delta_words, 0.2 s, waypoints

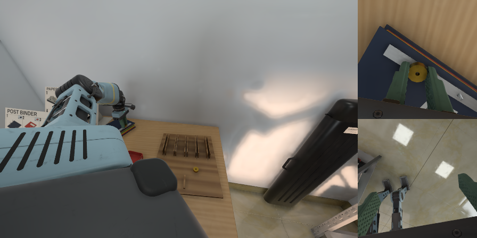R 506 228 -197, 0 100 0, 56 0 -83, 110. L -373 477 668, 0 100 0, -14 0 -99, 23. Base. Head 56 33. Camera 536, 0 54 84, 100 0 0

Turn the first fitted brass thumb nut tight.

R right 0 L right 1 cw 26 close 23 B500500500
